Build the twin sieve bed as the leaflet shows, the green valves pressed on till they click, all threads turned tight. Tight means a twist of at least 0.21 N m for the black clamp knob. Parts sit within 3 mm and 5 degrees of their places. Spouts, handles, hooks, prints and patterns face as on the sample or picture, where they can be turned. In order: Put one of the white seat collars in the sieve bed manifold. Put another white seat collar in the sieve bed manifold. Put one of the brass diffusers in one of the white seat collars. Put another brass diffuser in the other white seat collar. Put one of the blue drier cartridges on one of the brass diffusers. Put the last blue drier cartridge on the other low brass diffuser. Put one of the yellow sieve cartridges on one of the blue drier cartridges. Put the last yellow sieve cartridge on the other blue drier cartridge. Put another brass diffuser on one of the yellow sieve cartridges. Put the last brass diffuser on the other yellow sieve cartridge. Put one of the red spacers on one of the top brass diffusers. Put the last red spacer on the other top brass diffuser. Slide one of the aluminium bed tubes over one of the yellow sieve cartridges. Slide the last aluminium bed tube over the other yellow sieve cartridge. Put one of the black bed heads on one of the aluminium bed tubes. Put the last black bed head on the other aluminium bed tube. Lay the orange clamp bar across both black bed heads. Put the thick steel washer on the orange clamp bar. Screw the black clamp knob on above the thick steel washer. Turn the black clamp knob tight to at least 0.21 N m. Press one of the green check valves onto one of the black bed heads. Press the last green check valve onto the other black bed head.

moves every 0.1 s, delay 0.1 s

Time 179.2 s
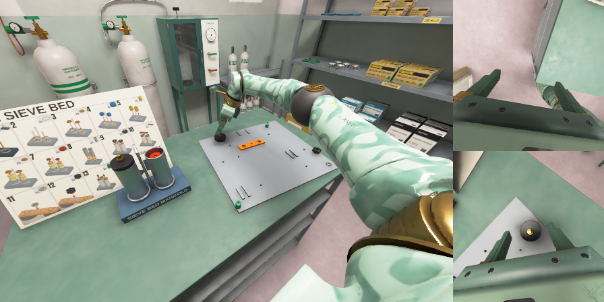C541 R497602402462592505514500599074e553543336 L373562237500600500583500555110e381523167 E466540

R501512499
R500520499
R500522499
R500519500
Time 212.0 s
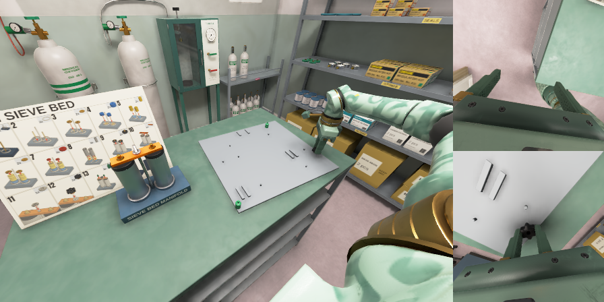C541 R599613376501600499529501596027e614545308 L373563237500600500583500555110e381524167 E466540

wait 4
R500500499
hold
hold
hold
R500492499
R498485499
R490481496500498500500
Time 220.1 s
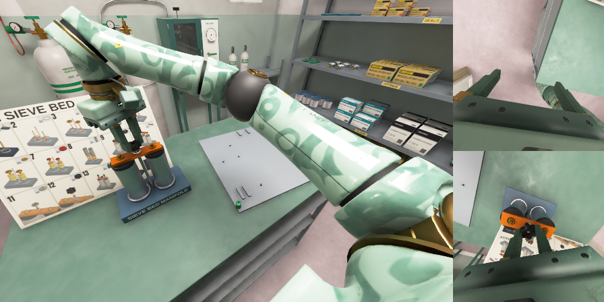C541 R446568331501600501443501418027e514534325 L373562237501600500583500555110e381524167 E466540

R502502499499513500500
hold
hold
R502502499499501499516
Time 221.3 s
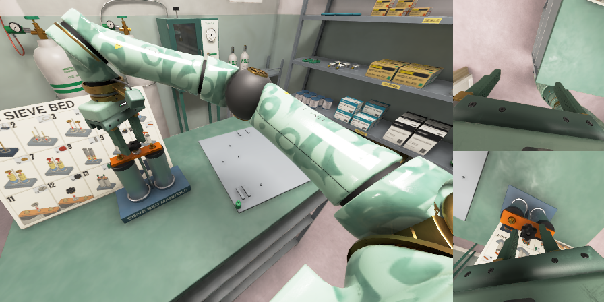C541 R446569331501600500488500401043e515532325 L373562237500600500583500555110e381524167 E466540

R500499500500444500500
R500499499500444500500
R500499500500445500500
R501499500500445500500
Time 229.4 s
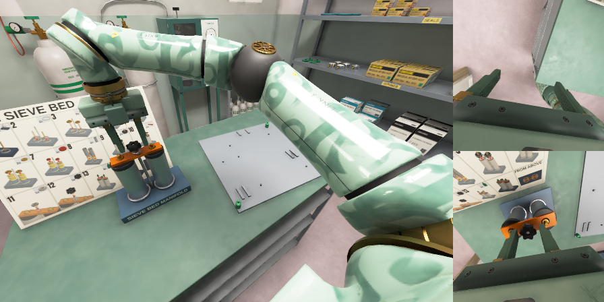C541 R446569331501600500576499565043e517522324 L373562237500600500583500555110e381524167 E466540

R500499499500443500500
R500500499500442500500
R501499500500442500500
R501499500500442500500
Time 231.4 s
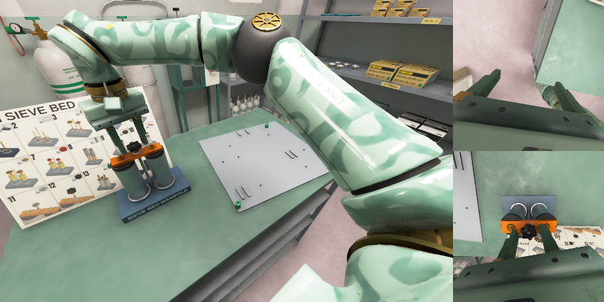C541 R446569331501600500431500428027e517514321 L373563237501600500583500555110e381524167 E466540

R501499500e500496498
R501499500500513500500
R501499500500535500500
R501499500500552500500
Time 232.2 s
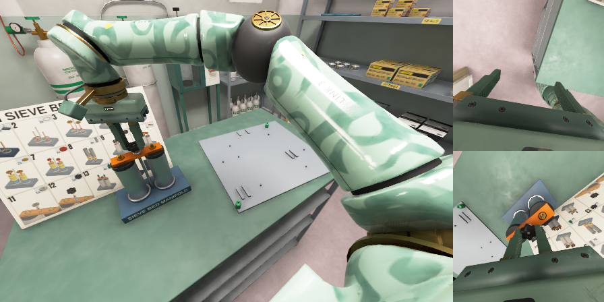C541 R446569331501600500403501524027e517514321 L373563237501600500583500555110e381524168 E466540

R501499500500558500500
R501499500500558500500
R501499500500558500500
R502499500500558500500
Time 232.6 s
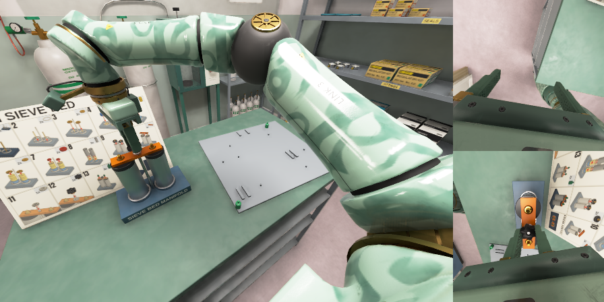C541 R446569331501600500444501583027e517514321 L373563237501600500583500555110e381524168 E466540

R502499500500558500500
R502499500500558500500
R502499500500558500500
R502499500500558500500
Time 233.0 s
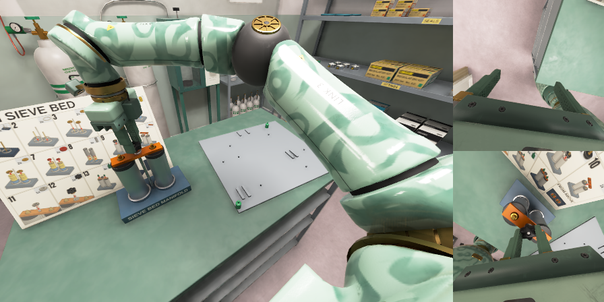C541 R446569331501600500524500597027e517515321 L373563237501600500583500555110e381524167 E466540

R502499499500558500500
R502499499500559500500
R502499499500558500500
R502499499500558500500
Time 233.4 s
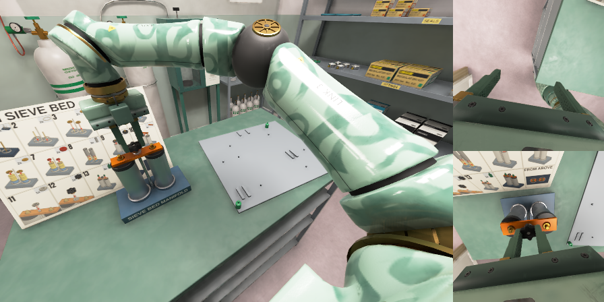C541 R446569331500600500588500547027e517516322 L373563237501600500583500555110e381524167 E466540

R502499499500558499500
R501499499500558499500
R501499499500558500500
R501499499500558500500e499506503
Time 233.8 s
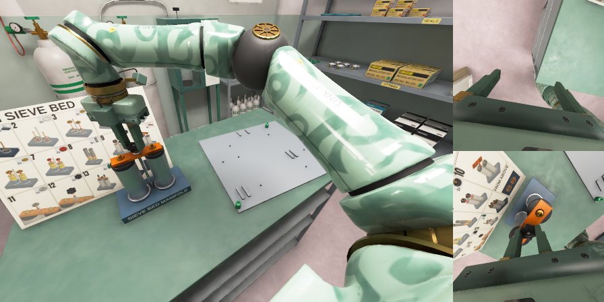C541 R446569331500600500594500466027e517517322 L373563237500600500583500555110e381524167 E466540

R501499499500558499500
R501499499500558500500
R501499499500558500500
R501499500500558500500
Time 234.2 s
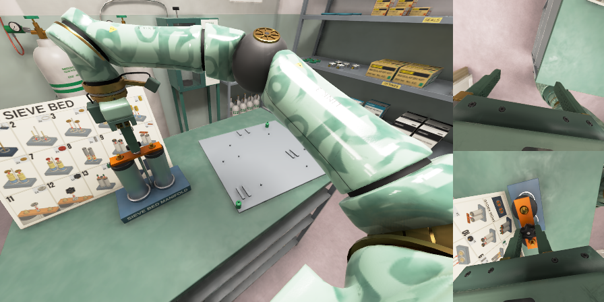C541 R446569331501600500537500407027e517519323 L373562237500600500583500555110e381524167 E466540

R501499500500558500500
R501499500500550500500
R501499500500535500500
R501499500500525500500
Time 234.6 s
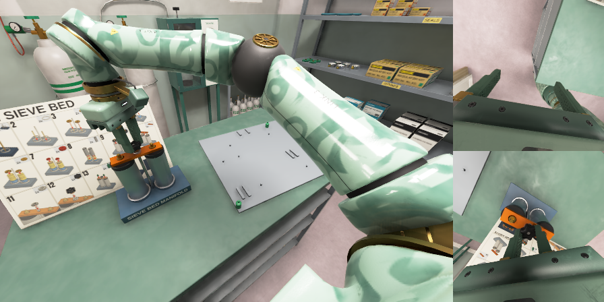C541 R446569331501600500464500407027e517521324 L373562237500600500583500555110e381524167 E466540

R501500499500520500500e497522505
R501500500500520500500e493538506
R502500500499520500500e492539503
R502500500499514501500
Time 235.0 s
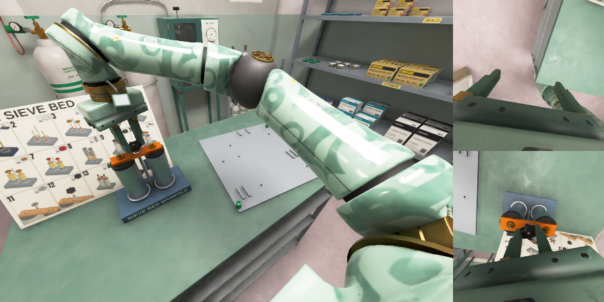C541 R446569331501600501438502422027e515532325 L373563237501600499583500555110e381524167 E466540

R501500500499506501500e499511501
hold
hold
R502500500499500500516
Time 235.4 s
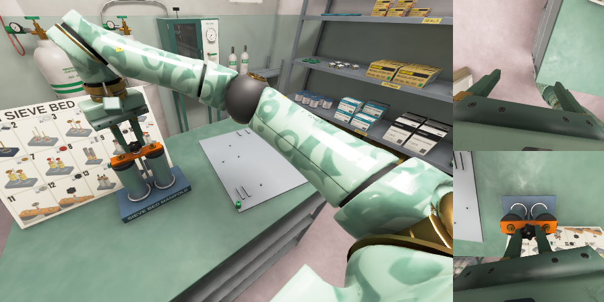C541 R446569331501600501431501428027e514534325 L373562237501600500583500555110e381524167 E466540

hold
hold
hold
R500499499500498501500
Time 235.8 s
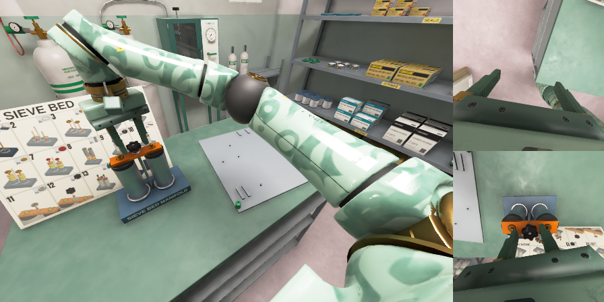C541 R446569331501600500430501428043e514535325 L373562237500600500583500555110e381524167 E466540

R500499499500481501500
R501499500500458500500
R500499500500445500500
R500500499500442500500
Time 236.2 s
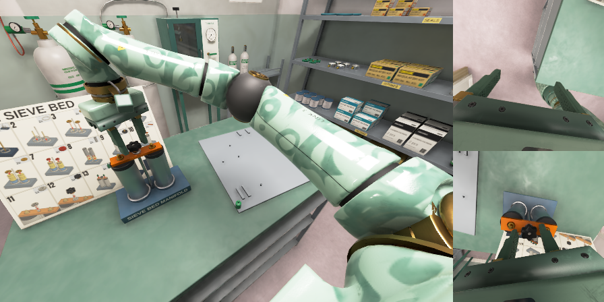C541 R446569331501600500463500407043e515532325 L373562237500600500583500555110e381524167 E466540

R500500499500442500500
R501499500500442500500
R501498500500443500500
R500499499500443500500e501495499
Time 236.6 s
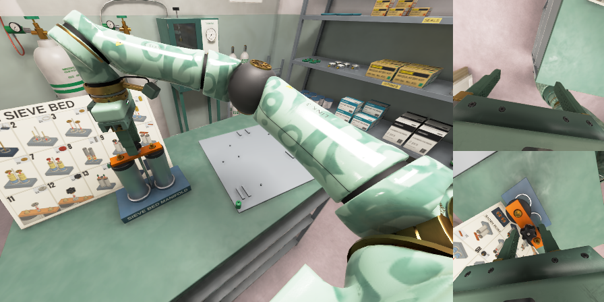C541 R446569331501600500544500410043e516528325 L373562237500600500583500555110e381524167 E466540

R500499499500442500500
R500500500500442500500
R501500500500442500500
R501499500500442500500
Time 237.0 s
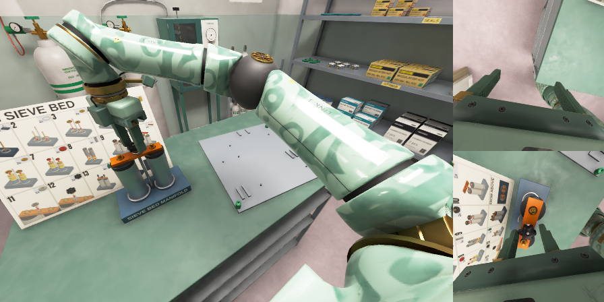C541 R446569331501600500596499472043e517525325 L373563237500600500583500555110e381524167 E466540

R500499500499442500500
R500499499499442500500
R500499499500442501500
R501499500500442501500
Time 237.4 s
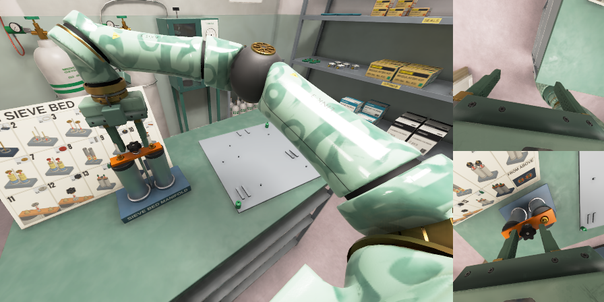C541 R446569331501600500585499553043e517522324 L373563237500600500583500555110e381524167 E466540

R501499500500442500500
R501500500500442500500
R500500499500442500500
R500499500500442500500
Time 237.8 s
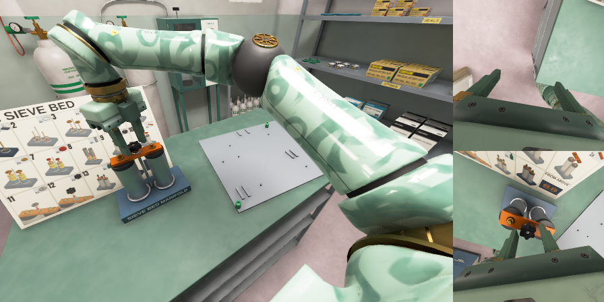C541 R446569331501600500517500599043e517519323 L373563237500600500583500555110e381524167 E466540

R501499499500443500500e500497499
R501499499500442500500
R501499500500442500500
R500499500500442500500
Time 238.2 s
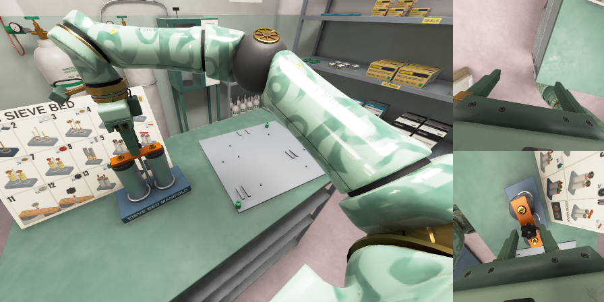C541 R446569331501600500438500579043e518518323 L373563237500600500583500555110e381524167 E466540

R500499499499442500500
R500500499499442500500
R500500500500442500500
R500499500500442500500
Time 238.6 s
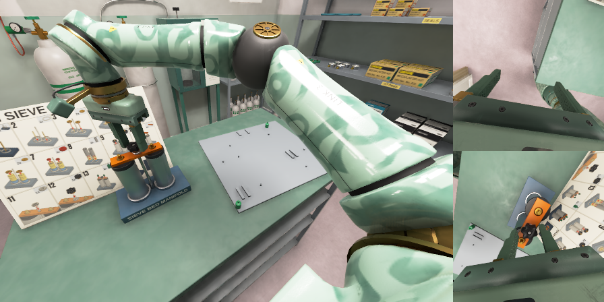C541 R446569331501600500400501507043e517516322 L373563237500600500583500555110e381524167 E466540

R501499500500442500500
R501499500500444500500
R501499500500461500500
R501500500500483500500
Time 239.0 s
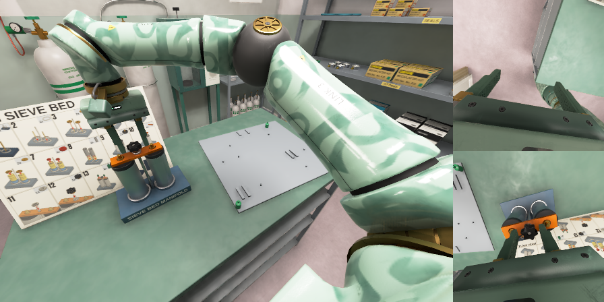C541 R446569331501600500426500433043e517515321 L373563237500600500583500555110e381524167 E466540

hold
R500500499500500500460
R500499499500500500460
R500499499500500500465
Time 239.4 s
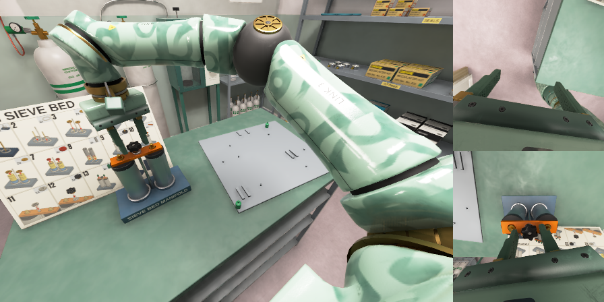C541 R446569331501600500431500427027e517515321 L373563237500600500583500555110e381524167 E466540

hold
R501499501500502500500
R501499501500519500500
R501499501500541500500
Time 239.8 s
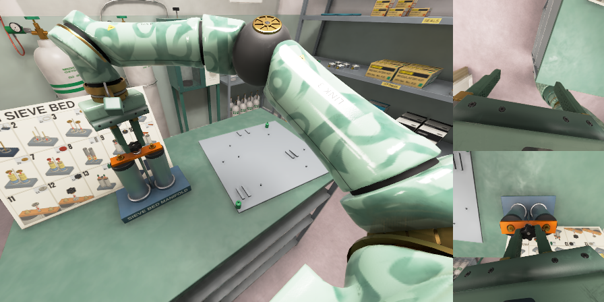C541 R446569331501600500424500435027e517515322 L373563237501600500583500555110e381524168 E466540

R502499501500555500500
R502499501500559500500
R502499501500559500500
R502499501500559500500
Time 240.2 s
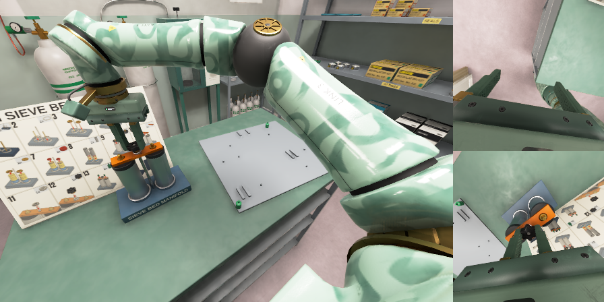C541 R446569331500600500400501509027e518516322 L373563237501600500583500555110e381524168 E466540

R502499501500559500500
R503499501500559500500
R503499501500559500500
R503499501500559499500
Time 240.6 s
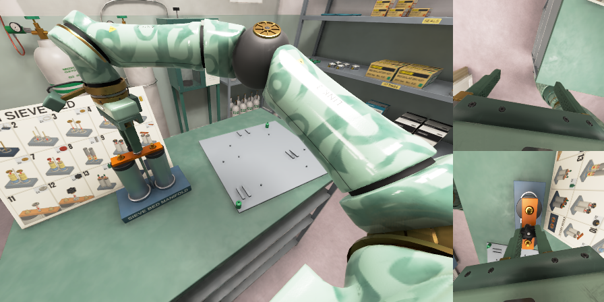C541 R446569331500600500440500580027e518517322 L373563237501600500583500555110e381524168 E466540

R503499500500559500500
R503499500500559500500
R504499500500559499500
R504499500500560500500
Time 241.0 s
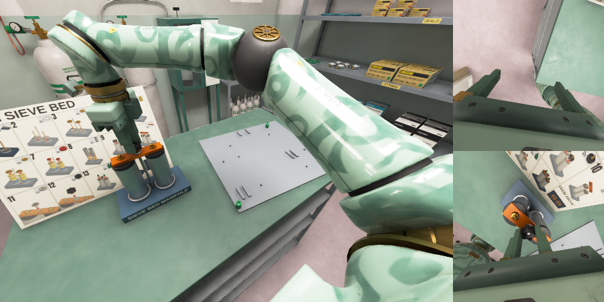C541 R446569331500600500519500598027e518518323 L373563237501600500583500555110e381524167 E466540

R504499500500559500500
R504499499500559500500
R503499499500559500500
R503499499500559500500
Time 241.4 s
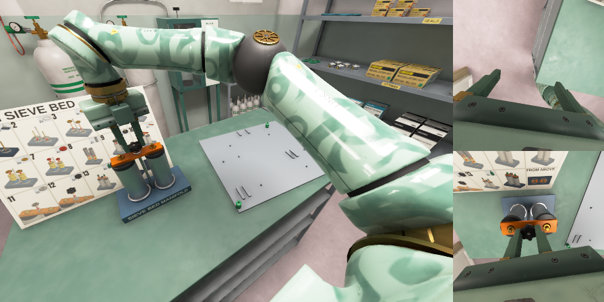C541 R446569331500600500586500551027e518519323 L373563237501600500583500555110e381524167 E466540

R503499499500559500500
R503499499500559500500e501508503
R503499499500559500500
R503499499500559500500
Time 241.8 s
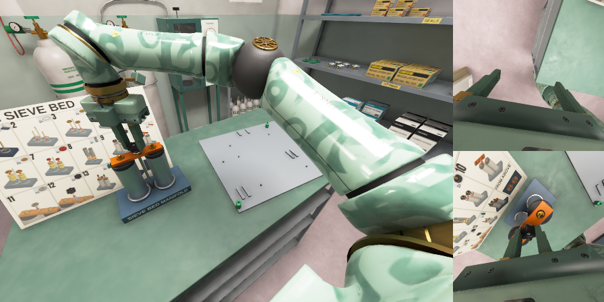C541 R446569331501600500596500471027e517522324 L373563237501600500583500555110e381524167 E466540

R503499499500559500500
R502499499500559500500
R502499499500559500500
R502499499500559500500
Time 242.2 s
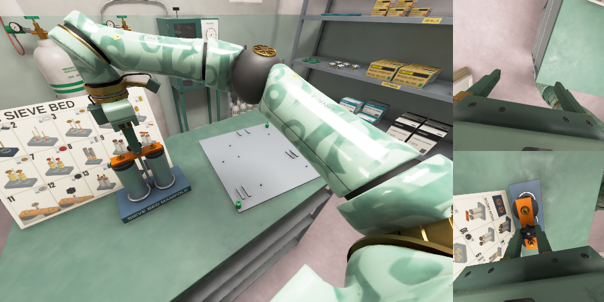C541 R446569331501600500542500409027e517525325 L373563237501600500583500555110e381524167 E466540

R502499499500559500500
R502499499500558500500
R502499500500551500500e499512502
R502499500500543500500
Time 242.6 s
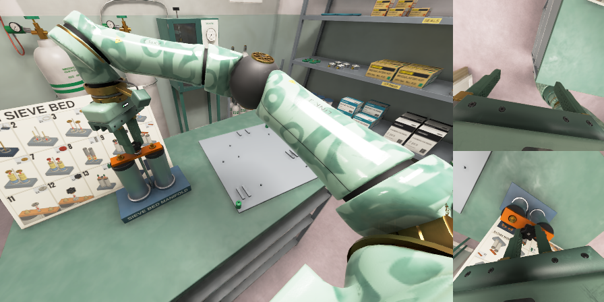C541 R446569331501600500464501407027e517528325 L373563237501600500583500555110e381524167 E466540

R502500500500537500500e495520501
R502500500500527500500e494524500
R502500500500514500500
hold
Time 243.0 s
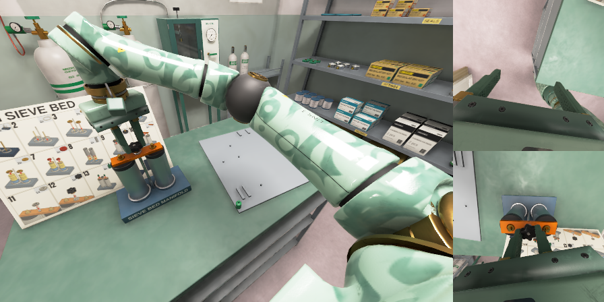C541 R446570331501600500431501427027e515535325 L373563237501600500583500555110e381524167 E466540

hold
R502500501499500500516
hold
hold
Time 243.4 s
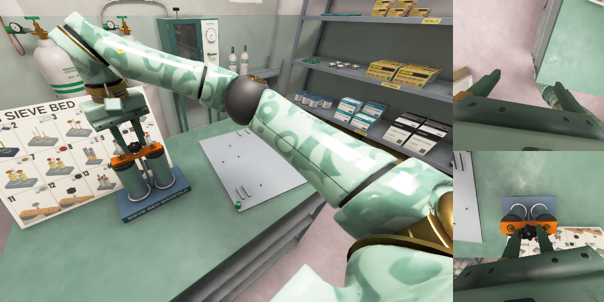C541 R446570331501600500431500428043e514535325 L373563237500600500583500555110e381524167 E466540

hold
R500499499500494500500
R501499499500474500500
R501499499500454501500
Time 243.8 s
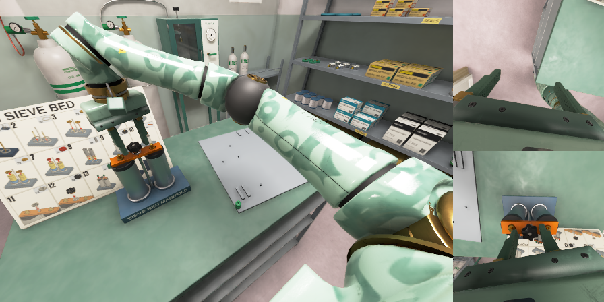C541 R446570331501600500442500418043e515535326 L373563237501600500583500555110e381524167 E466540

R501499500500444501500
R500499500500442500500
R500499499500442500500
R500499499500443500500
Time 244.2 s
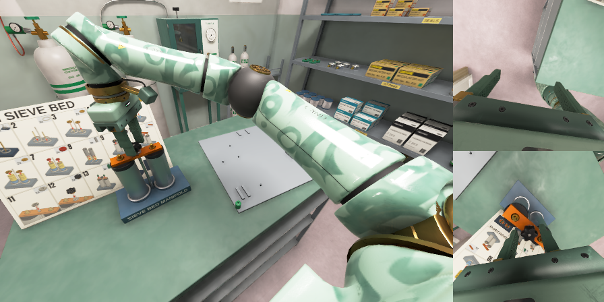C541 R446570331501600500520499402043e516530325 L373563237500600500583500555110e381524167 E466540

R501499500500442501500
R501499500500442501500e501494500
R501499500500442500500
R500499499500442500500
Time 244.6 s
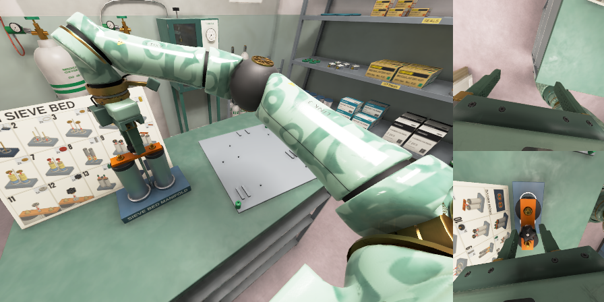C541 R446570331501600500586499450043e517528325 L373563238500600500583500555110e381524168 E466540

R500500499500442500500
R500500500500442500500
R501499500500442501500
R501499500500442501500
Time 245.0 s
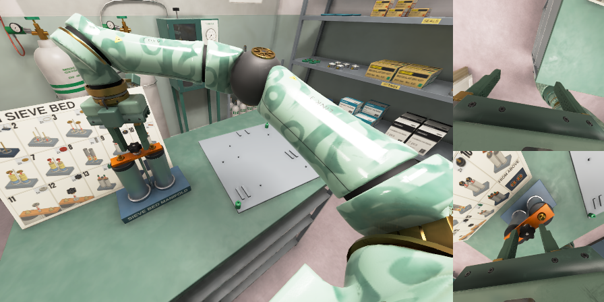C541 R446570331501600500595499531043e517524325 L373563237500600500583500555110e381524168 E466540

R501499500500443500500
R500499499500443500500e499497499
R500499499500442500500
R500499500500442500500
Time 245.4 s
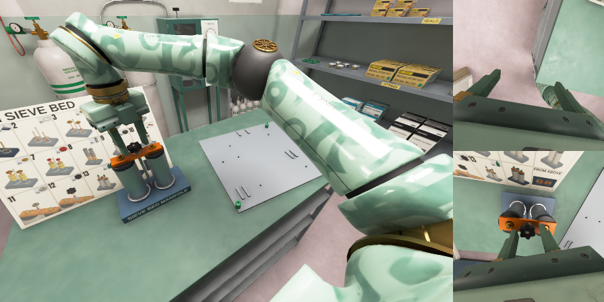C541 R447570331501600500541500591043e518522324 L373563237501600500583500555110e381524167 E466540

R501499500500442500500
R501500499500442500500
R500499500500442500500
R500499500500442500500
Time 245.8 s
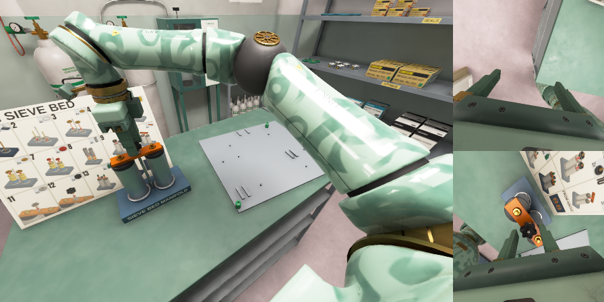C541 R447569331501600500460500592043e518519323 L373563237500600500583500555110e381524167 E466540

R500499499499442500500
R501499499500442500500
R501499500500442500500
R501500500500442500500
